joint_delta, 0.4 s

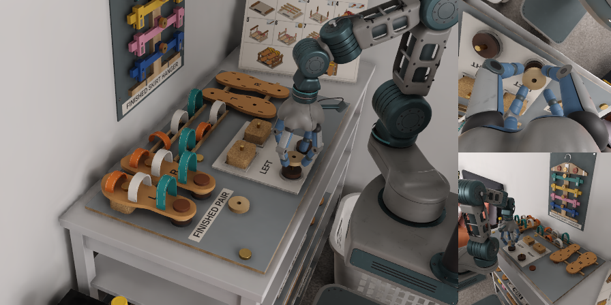R joints 54 -90 -10 134 0 56 -44, 359 12 88, 0 0 -100, 18 98 0, 62, tips 0 -41 158, 32 0 163, 0 40 157, -33 0 163. Torso joints 502. Base. Camera 37 1078 876, 34 -73 -59, -88 -47 6

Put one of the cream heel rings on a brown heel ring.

R497503522523500455500501t500500500i495500499m500500500r505500499 B500500500
